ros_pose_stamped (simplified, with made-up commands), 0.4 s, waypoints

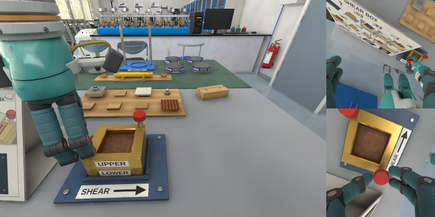R 385 13 98, 1 -1 -100, -100 1 -1, 27, tips 0 -22 145, 12 21 147, -12 21 146. L 504 206 425, 0 0 -100, 0 -100 0, 126, tips 0 75 145, 12 -74 147, -12 -74 147. Base. Head -25 33. Camera 189 -37 259, 76 -35 -54, -42 -91 0
right_pose: {position: {x: 0.3846, y: 0.0135, z: 0.0977}, orientation: {x: -0.703, y: 0.711, z: -0.004, w: 0.000}}
right_gripper: {position: 0.0268}
right_thumb: {thumb_x: 0.0000, thumb_y: -0.0225, thumb_z: 0.1452}
right_index: {index_x: 0.0115, index_y: 0.0214, index_z: 0.1466}
right_middle: {middle_x: -0.0115, middle_y: 0.0215, middle_z: 0.1462}
left_pose: {position: {x: 0.5039, y: 0.2058, z: 0.4251}, orientation: {x: 1.000, y: 0.001, z: 0.002, w: 0.001}}
left_gripper: {position: 0.1261}
left_thumb: {thumb_x: 0.0000, thumb_y: 0.0751, thumb_z: 0.1454}
left_index: {index_x: 0.0115, index_y: -0.0740, index_z: 0.1466}
left_middle: {middle_x: -0.0115, middle_y: -0.0740, middle_z: 0.1466}
base: {forward: 0.0000, left: 0.0000, turn_left: 0.000}
head: {pan: -0.435, tilt: 0.574}

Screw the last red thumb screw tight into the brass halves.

right_pose: {position: {x: 0.3845, y: 0.0148, z: 0.0977}, orientation: {x: -0.943, y: 0.332, z: -0.004, w: -0.001}}
right_gripper: {position: 0.0226}
right_thumb: {thumb_x: 0.0000, thumb_y: -0.0184, thumb_z: 0.1452}
right_index: {index_x: 0.0115, index_y: 0.0174, index_z: 0.1466}
right_middle: {middle_x: -0.0115, middle_y: 0.0185, middle_z: 0.1462}
left_pose: {position: {x: 0.5040, y: 0.2057, z: 0.4251}, orientation: {x: 1.000, y: 0.001, z: 0.002, w: 0.000}}
